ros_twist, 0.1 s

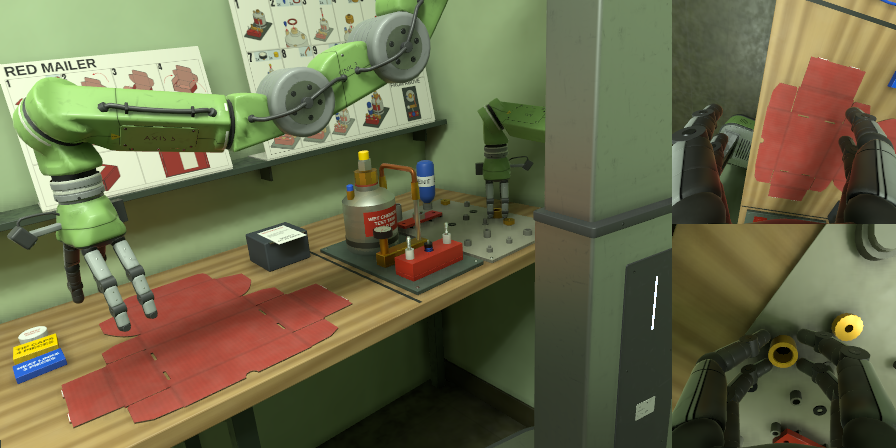R 391 -181 18, 0 0 -100, -78 63 0, 27, tips 19 -22 147, 18 22 147, -18 22 147, -18 -22 146. L 73 763 179, 0 0 -100, 92 40 0, 126, tips 18 74 147, 18 -74 147, -18 -74 147, -18 74 147. Base. Camera -633 701 458, 88 -35 -31, -41 -91 -12

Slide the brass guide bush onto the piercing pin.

right_twist: {linear: {x: 0.000, y: 0.000, z: 0.000}, angular: {x: 0.00, y: 0.00, z: 0.00}}
right_gripper: {position: 0.024}
right_thumb: {thumb_x: 0.000, thumb_y: 0.030, thumb_z: 0.000}
right_index: {index_x: 0.000, index_y: -0.030, index_z: 0.000}
right_middle: {middle_x: 0.000, middle_y: -0.025, middle_z: -0.002}
right_ring: {ring_x: 0.000, ring_y: 0.024, ring_z: 0.001}
left_twist: {linear: {x: 0.000, y: 0.000, z: 0.000}, angular: {x: 0.00, y: 0.00, z: 0.00}}
left_gripper: {position: 0.126}
left_thumb: {thumb_x: 0.000, thumb_y: 0.000, thumb_z: 0.000}
left_index: {index_x: 0.000, index_y: 0.000, index_z: 0.000}
left_middle: {middle_x: 0.000, middle_y: 0.000, middle_z: 0.000}
left_ring: {ring_x: 0.000, ring_y: 0.000, ring_z: 0.000}
cmd_vel: {linear: {x: 0.000, y: 0.000}, angular: {z: 0.00}}
